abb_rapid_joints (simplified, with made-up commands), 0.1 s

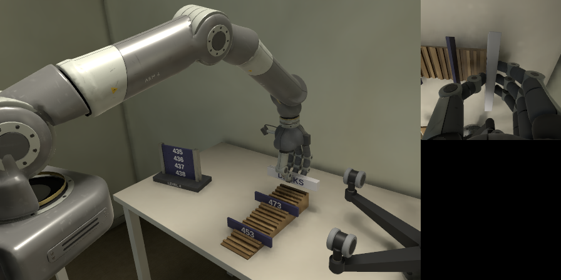R joints 26 70 12 57 -29 57 -12, 756 -249 117, 8 -2 -100, 96 -28 9, 13, tips 0 -19 175, 30 18 177, 0 17 178, -30 16 178. Torso joints 908. Base. Camera -210 -495 652, 81 45 -38, 45 -89 -8
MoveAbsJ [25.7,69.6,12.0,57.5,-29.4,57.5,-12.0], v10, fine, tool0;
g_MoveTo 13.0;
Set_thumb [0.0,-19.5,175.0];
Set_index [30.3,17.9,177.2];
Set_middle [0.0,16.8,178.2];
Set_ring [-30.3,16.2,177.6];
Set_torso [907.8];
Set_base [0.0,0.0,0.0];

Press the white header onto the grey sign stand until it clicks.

MoveAbsJ [25.8,65.3,12.2,59.6,-29.5,60.0,-13.8], v300, fine, tool0;
g_MoveTo 0.0;
Set_thumb [0.0,18.2,153.0];
Set_index [30.3,-2.3,168.7];
Set_middle [0.0,-6.7,168.5];
Set_ring [-30.3,-5.0,168.3];
Set_base [0.2,0.0,0.0];
